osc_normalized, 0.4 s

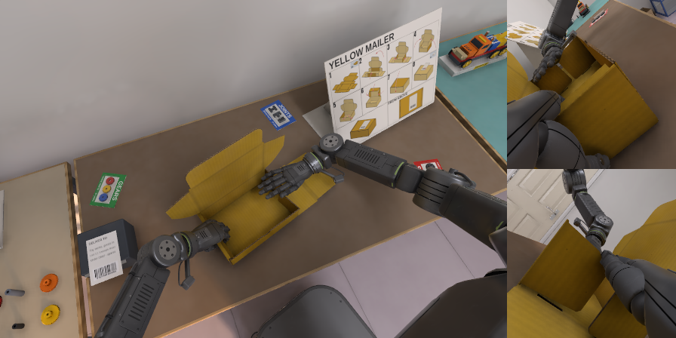R 469 -126 14, -1 63 -78, 10 77 62, 22, tips 37 90 61, 23 121 82, 3 129 85, -15 122 82, -34 101 71. L 457 93 17, -1 -15 -99, -3 99 -15, 12, tips 13 -26 104, 17 -51 104, 3 -52 104, -10 -52 102, -25 -52 91. Base. Camera 245 107 793, 39 -25 -89, -58 -81 -3

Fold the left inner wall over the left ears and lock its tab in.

[0.000, 0.000, 0.000, 0.000, 0.000, 0.000, 0.29, 0.009, -0.011, 0.007, 0.000, 0.000, 0.000, 0.000, 0.000, 0.000, -0.006, 0.000, -0.001, -0.002, -0.015, 0.019, 0.003, 0.003, 0.037, 0.000, 0.000, 0.000, 0.62, -0.026, 0.198, 0.095, 0.000, -0.088, 0.030, -0.002, -0.043, 0.014, -0.002, -0.029, 0.007, -0.011, -0.013, 0.002, 0.000, 0.000, 0.000]
